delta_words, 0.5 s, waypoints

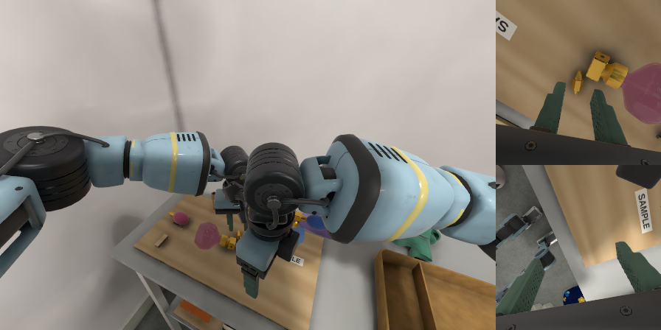R 32 362 197, 0 100 0, 53 0 85, 84. L -27 460 367, 0 100 0, -100 0 -2, 31. Base. Camera 530, 0 57 82, 100 0 0

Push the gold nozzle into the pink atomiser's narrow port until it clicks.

R right 0 L down 42 near 1 ccw 3 close 4 B500500500
